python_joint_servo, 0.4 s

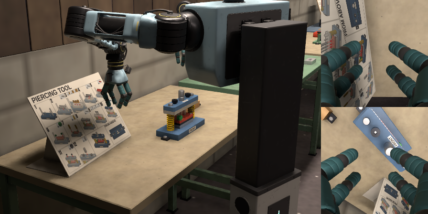R joints 85 45 -81 92 -93 96 68, 516 -213 296, 0 0 -100, -93 37 0, 40, tips 18 -28 131, 19 28 131, -19 28 131, -19 -28 131. L joints 97 36 -115 95 -86 69 -103, 487 153 189, 0 0 -100, -94 -34 0, 34, tips 18 25 131, 19 -25 131, -19 -25 131, -19 25 131. Torso joints 854. Base. Camera -849 992 665, 75 -59 -30, -62 -78 -1
right.servo_j([1.490, 0.790, -1.416, 1.605, -1.628, 1.672, 1.190])
right.gripper.move(0.040)
right.move_thumb(0.018, -0.028, 0.131)
right.move_index(0.019, 0.028, 0.131)
right.move_middle(-0.019, 0.028, 0.131)
right.move_ring(-0.019, -0.028, 0.131)
left.servo_j([1.688, 0.631, -2.002, 1.664, -1.506, 1.206, -1.797])
left.gripper.move(0.034)
left.move_thumb(0.018, 0.025, 0.131)
left.move_index(0.019, -0.025, 0.131)
left.move_middle(-0.019, -0.025, 0.131)
left.move_ring(-0.019, 0.025, 0.131)
torso.move(0.854)
base.move(0.000, 0.000, 0.000)

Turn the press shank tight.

finish()
